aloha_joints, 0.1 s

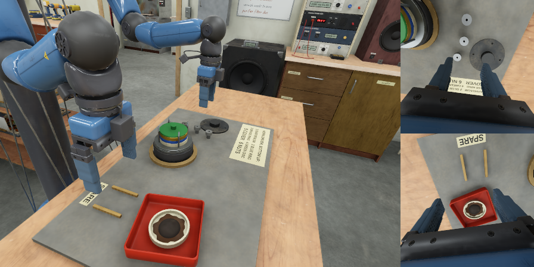R joints 25 10 103 0 -113 -16, 451 -386 1005, 0 0 -100, 16 99 0, 94. L joints -21 28 74 0 -102 10, 567 26 994, 0 0 -100, 20 98 0, 54. Torso joints 825. Base. Camera 655 -673 1287, -12 84 -52, 98 18 7
[-0.371, 0.493, 1.288, 0.001, -1.781, 0.174, 0.57, 0.432, 0.178, 1.793, 0.002, -1.972, -0.275, 1.00, 0.825, 0.000, 0.000, 0.000]

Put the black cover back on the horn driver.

[-0.285, 0.511, 1.218, -0.001, -1.729, 0.076, 0.57, 0.431, 0.179, 1.792, 0.001, -1.972, -0.275, 1.00, 0.825, 0.000, 0.000, 0.000]
